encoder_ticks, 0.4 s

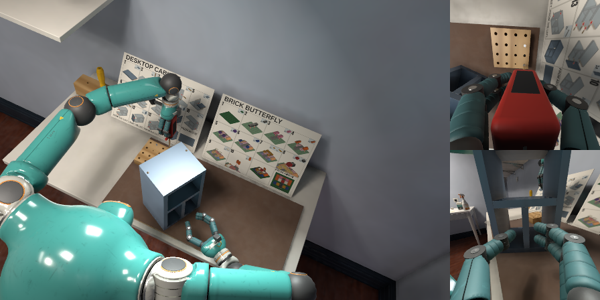R joints 63 85 -115 122 58 54 80, 324 -175 106, 45 89 -1, 89 -45 0, 30, tips 0 -24 145, 12 23 146, -12 23 146. L joints 101 31 -69 56 -91 96 46, 588 70 195, 0 1 -100, 100 0 0, 35, tips 0 25 144, 12 -27 146, -12 -27 146. Torso joints 471. Base. Camera -184 -345 1284, 58 14 -80, 40 -91 13
2769,3009,737,3435,2710,2660,2954,30,0,-24,145,12,23,146,-12,23,146,3192,2397,1264,2687,1017,3137,2573,35,0,25,144,12,-27,146,-12,-27,146,471,0,0,2048

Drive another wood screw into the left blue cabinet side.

2768,3008,737,3434,2710,2661,2954,30,0,-24,145,12,23,146,-12,23,146,3219,2399,1273,2673,1029,3163,2567,20,0,-8,128,12,3,134,-12,3,133,471,0,0,2048
